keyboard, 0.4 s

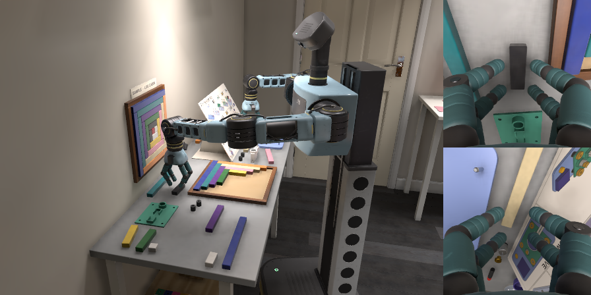R 136 584 1699, -1 100 0, -100 -1 -9, 28, tips 19 -22 131, 19 22 131, -19 22 131, -19 -22 131. L -176 632 1198, 1 100 -1, 94 -1 -35, 29, tips 18 23 131, 19 -23 131, -19 -22 131, -19 22 131. Base. Camera 675, -1 38 92, 100 1 0

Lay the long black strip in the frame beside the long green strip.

L> d1 f1
